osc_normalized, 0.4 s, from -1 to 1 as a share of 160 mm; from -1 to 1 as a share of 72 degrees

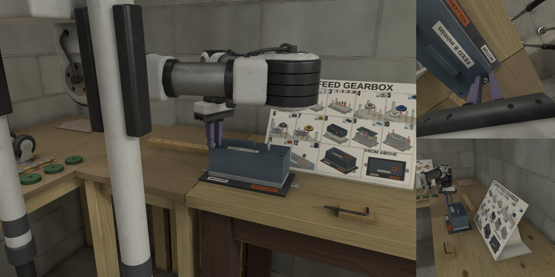R 552 -106 109, 0 1 -100, -92 38 0, 17. Base. Camera -237 -459 399, 86 41 -31, 42 -91 -1

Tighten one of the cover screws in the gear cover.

[0.001, -0.001, 0.002, -0.001, -0.001, 0.656, 0.70, 0.000, 0.000, 0.000]
